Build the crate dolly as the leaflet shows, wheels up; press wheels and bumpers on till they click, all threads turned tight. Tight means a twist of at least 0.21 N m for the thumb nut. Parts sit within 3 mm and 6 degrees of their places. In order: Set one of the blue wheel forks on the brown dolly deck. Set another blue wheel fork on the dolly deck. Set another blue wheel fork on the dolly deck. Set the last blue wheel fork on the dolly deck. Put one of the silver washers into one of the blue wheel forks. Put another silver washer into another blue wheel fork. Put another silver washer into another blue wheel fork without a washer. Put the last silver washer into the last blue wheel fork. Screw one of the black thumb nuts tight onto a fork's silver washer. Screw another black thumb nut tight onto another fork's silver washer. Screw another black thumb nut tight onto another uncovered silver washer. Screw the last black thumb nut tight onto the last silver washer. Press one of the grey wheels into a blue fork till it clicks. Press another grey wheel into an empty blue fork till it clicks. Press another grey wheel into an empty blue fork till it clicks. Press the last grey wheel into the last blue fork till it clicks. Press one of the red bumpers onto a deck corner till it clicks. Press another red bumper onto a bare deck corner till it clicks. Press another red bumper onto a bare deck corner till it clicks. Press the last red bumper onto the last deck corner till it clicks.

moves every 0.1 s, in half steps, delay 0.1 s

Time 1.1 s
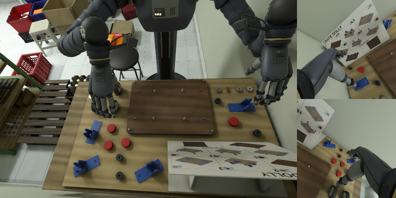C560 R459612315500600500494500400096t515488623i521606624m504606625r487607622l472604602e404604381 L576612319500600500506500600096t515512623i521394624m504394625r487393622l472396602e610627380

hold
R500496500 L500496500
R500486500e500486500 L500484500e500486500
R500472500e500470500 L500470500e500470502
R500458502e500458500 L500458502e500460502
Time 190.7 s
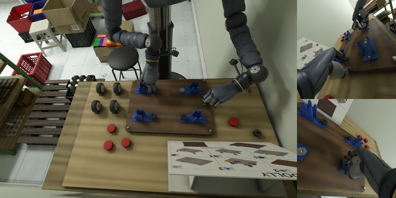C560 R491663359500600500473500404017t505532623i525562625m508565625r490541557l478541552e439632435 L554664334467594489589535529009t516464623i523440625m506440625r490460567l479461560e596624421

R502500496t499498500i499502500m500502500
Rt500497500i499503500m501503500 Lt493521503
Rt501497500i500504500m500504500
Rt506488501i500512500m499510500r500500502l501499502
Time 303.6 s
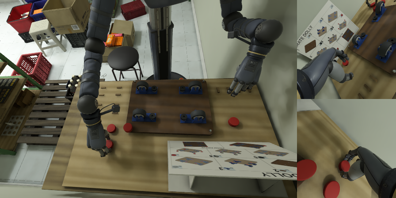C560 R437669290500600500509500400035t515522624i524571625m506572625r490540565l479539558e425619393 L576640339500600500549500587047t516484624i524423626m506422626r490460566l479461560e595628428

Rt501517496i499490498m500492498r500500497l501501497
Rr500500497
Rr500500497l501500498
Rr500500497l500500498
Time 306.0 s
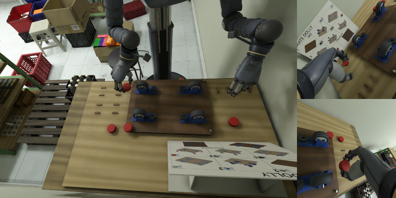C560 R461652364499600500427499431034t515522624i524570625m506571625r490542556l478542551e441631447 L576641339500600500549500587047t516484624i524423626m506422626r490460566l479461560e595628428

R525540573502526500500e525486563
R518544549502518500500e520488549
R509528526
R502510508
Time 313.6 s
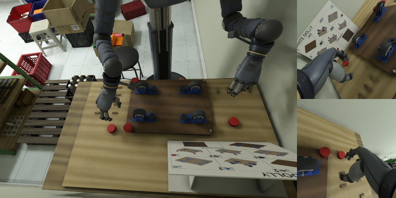C560 R440658317500600501447501415057t515511624i523583625m506583625r490540566l479539560e426626414 L575640339500600500549500587047t516484624i524423626m506422626r490460566l479461560e595628428

R473526435498486500500
R484520463
R495510486
hold
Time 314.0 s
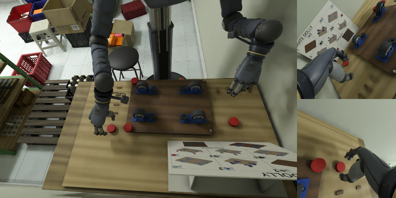C560 R437661310500600500451501413057t515511624i523583625m506583625r490540566l479539560e425624408 L576640339500600500549500587047t516484624i524423626m506422626r490460566l479461560e595628428

hold
hold
hold
R500514502500498500500
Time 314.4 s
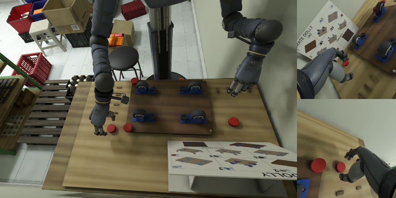C560 R438661310500600500451500413057t515511624i523583625m506583625r490540566l479539560e425625408 L576640339500600500549500587047t516484624i524423626m506422626r490460566l479461560e595628428

R500528504
R502532504
R502528502
R502518500
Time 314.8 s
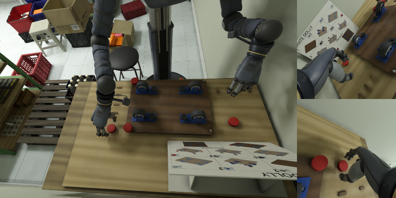C560 R438667310500600500452500412057t515511624i523583625m506583625r490540566l479539560e426625409 L576640339500600500549500587047t516484624i524423626m506422626r490460566l479461560e595628428

R500510500
R500504500
hold
R500500500
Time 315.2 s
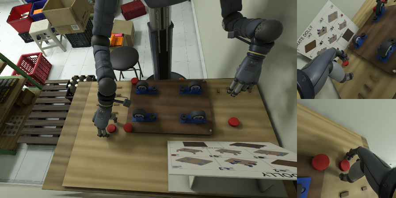C560 R438669310500600500452500412057t515511624i523583625m506583625r490540566l479539560e426626410 L576640339500600500549500587047t516484624i524423626m506422626r490460566l479461560e595628428

hold
Rt500505500i500496500m500496500
Rt500506500i500495500m500495500
Ri500495500m500495500
Rt500504500i500495500m500495500
Rt500504500i500495500m500495500
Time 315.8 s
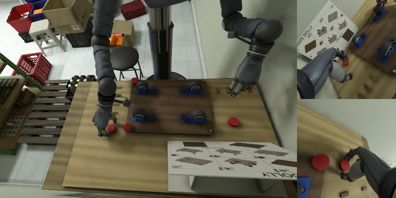C560 R438669310500600500452500412045t515517624i523577625m506577625r490540566l479539560e426626410 L576640339500600500549500587047t516484624i524423626m506422626r490460566l479461560e595628428

Ri500495500m500495500
Rt500503500i500495500m500495500
Rt500503500i500495500m500495500
Rt500499500i500499500m500499500
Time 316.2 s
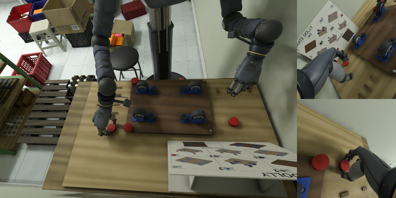C560 R438669310500600500452500412038t515519624i524572626m506572626r490540566l479539560e426626410 L576640339500600500549500587047t516484624i524423626m506422626r490460566l479461560e595628428

Rt501506499i500498499m500498499r500500499l500500499
Rt501514498i499495499m500495498r500500497l501500497
Rt502518496i499492498m500493497
Rr500500497l501501497
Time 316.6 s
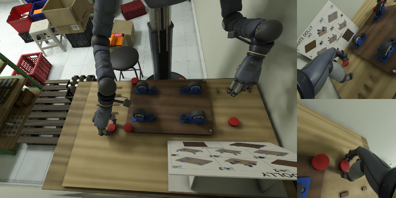C560 R438669310500600500452500412035t515521624i523571625m506571625r490540564l479539557e426626410 L576640339500600500549500587047t516484624i524423626m506422626r490460566l479461560e595628428

Rt501517497i499490498m500491498r500500497l501500497
Rr500500497l500500498
Rr500500497l500500498
Rt501517496i499491498r500500497l500500498
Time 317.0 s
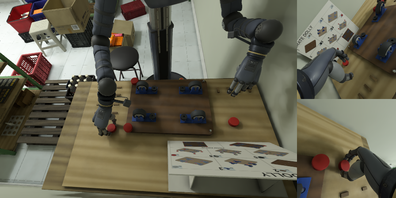C560 R438669310500600500452500412035t515521624i524570625m506570625r490540560l479539554e426626410 L576640339500600500549500587047t516484624i524423626m506422626r490460566l479461560e595628428

R500494500
R502470504500498502500r500501498l500501498
R508442508500496502500
R527428523500492500500
